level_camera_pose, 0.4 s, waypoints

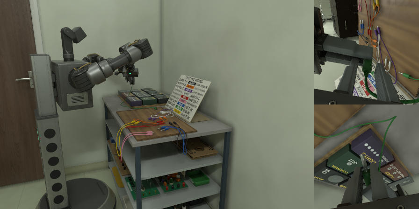R -191 278 1705, 4 87 49, -100 0 7, 13. L -192 271 1731, 44 44 -78, 3 87 50, 28. Base. Camera 501, 0 26 97, 100 0 0
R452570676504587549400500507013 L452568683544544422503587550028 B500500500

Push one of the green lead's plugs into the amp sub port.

R452570676504587549400500507000 L452568683544543422504587550019
